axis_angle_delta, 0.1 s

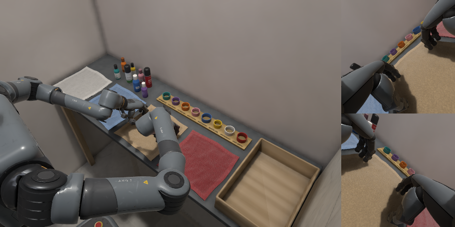R 572 -18 31, 3 -1 -100, 98 22 2, 60, tips 17 9 124, 27 84 125, 6 85 125, -16 85 121. L 548 151 35, 2 1 -100, -100 -4 -2, 59, tips 17 -9 124, 27 -85 125, 6 -85 125, -16 -85 121. Base. Camera 146 -606 933, 43 54 -72, 75 -66 -4

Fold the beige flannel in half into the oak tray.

right position: 0.0 0.0 -0.3; gripper: 6.0; thumb: 0.0 0.0 0.0; index: 0.0 -0.1 0.0; middle: 0.0 0.0 0.0; ring: 0.0 0.0 0.0
left position: 0.0 0.0 -0.4; gripper: 6.0; thumb: 0.0 0.0 0.0; index: 0.0 0.0 0.0; middle: 0.0 -0.1 0.0; ring: 0.0 0.0 0.0
